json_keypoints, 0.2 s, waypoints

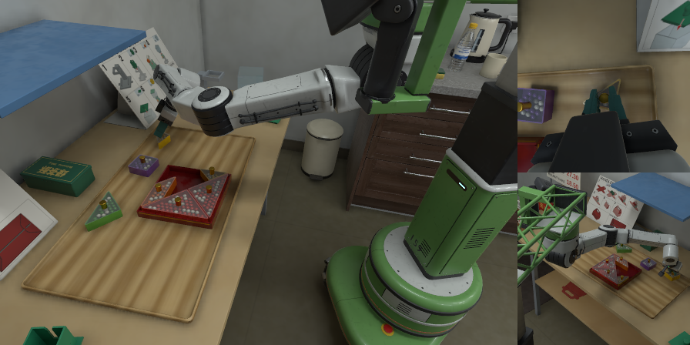R 881 -403 55, 51 -11 -85, -21 -98 0, 20. Base. Camera 694 608 667, -14 -76 -63, -99 15 4
{"arm": {"points": [819.6, -389.6, 157.3, 885.1, -383.0, 55.0, 876.7, -422.4, 54.9]}, "base": [0.0, 0.0, 0.000]}

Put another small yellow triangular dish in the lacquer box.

{"arm": {"points": [819.1, -389.7, 157.1, 882.3, -392.5, 54.6, 878.1, -412.4, 54.6]}, "base": [0.2, -0.1, 0.000]}
